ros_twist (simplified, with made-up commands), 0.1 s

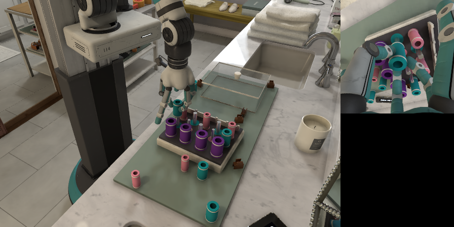R 469 7 139, -1 2 -100, 87 49 0, 24, tips 0 -18 146, 89 -29 145, 12 17 146, -12 16 146, -100 -32 140. Base. Camera 970 -501 672, -57 54 -62, 69 73 0

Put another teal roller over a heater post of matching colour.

twist: {linear: {x: 0.002, y: 0.000, z: -0.069}, angular: {x: 0.00, y: 0.00, z: 0.00}}
gripper: {position: 0.009}
thumb: {thumb_x: 0.000, thumb_y: 0.000, thumb_z: 0.000}
index: {index_x: 0.000, index_y: 0.000, index_z: 0.000}
middle: {middle_x: 0.000, middle_y: 0.000, middle_z: 0.000}
ring: {ring_x: 0.000, ring_y: 0.000, ring_z: 0.000}
little: {little_x: 0.000, little_y: 0.000, little_z: 0.000}
cmd_vel: {linear: {x: 0.000, y: 0.000}, angular: {z: 0.00}}
